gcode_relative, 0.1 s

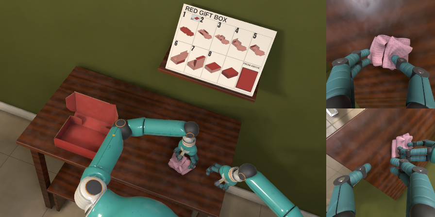R 431 -200 123, 25 43 -87, 46 73 50, 42, tips 0 -30 146, 12 29 147, -12 29 147. L 505 -56 60, -2 -8 -100, 27 96 -9, 47, tips 0 33 145, 12 -31 147, -12 -31 147. Base. Camera -452 -76 1455, 66 12 -74, 32 -94 13

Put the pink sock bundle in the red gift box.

T1 G91 G1 X0.0 Y0.0 Z0.0 A0.0 B0.0 C0.0 S42.2
T2 G91 G1 X0.0 Y-4.0 Z0.0 A-0.6 B0.1 C0.0 S45.3
